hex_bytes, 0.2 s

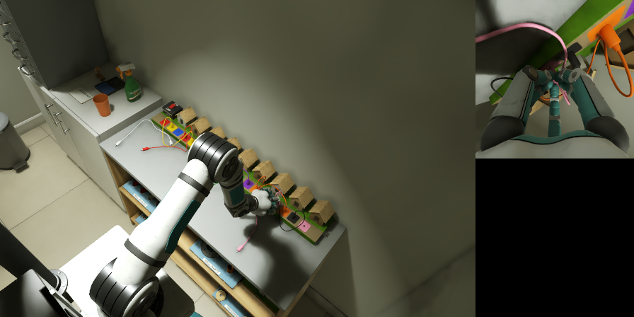R 207 1144 733, 62 62 48, 47 -78 40, 12, tips 0 -13 145, 9 -3 144, 9 11 146, -9 11 146, -11 -3 144. Base. Camera 1203, 4 77 64, 100 -6 0

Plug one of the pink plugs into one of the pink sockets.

8077D081287580B802FFF800800800800800800800800800800800800800800800800800800
